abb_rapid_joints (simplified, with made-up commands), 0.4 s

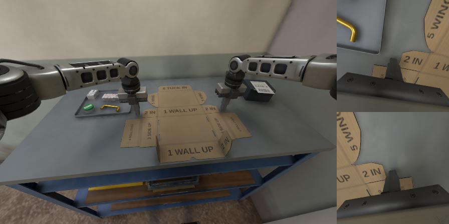R joints 97 40 -115 63 105 -75 20, 557 -323 22, -1 0 -100, 0 -100 0, 0. L joints 91 15 -104 60 98 -80 44, 558 95 22, -1 0 -100, 0 -100 0, 0. Torso joints 368. Base. Camera 124 -8 407, 74 -7 -67, -10 -100 0
T_ROB_R: MoveAbsJ [96.9,40.0,-114.6,62.8,104.7,-75.3,19.8], v10, fine, tool0;
T_ROB_R: g_MoveTo 0.0;
T_ROB_L: MoveAbsJ [91.2,14.6,-103.6,59.9,98.2,-79.6,44.1], v10, fine, tool0;
T_ROB_L: g_MoveTo 0.0;
Set_torso [367.8];
Set_base [0.0,0.0,0.0];

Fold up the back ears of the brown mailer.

T_ROB_R: MoveAbsJ [95.3,39.4,-114.8,61.8,104.4,-73.5,19.5], v30, fine, tool0;
T_ROB_R: g_MoveTo 0.3;
T_ROB_L: MoveAbsJ [90.8,13.7,-106.1,58.8,99.1,-77.0,43.8], v30, fine, tool0;
Set_torso [367.0];
Set_base [-0.1,0.0,0.0];
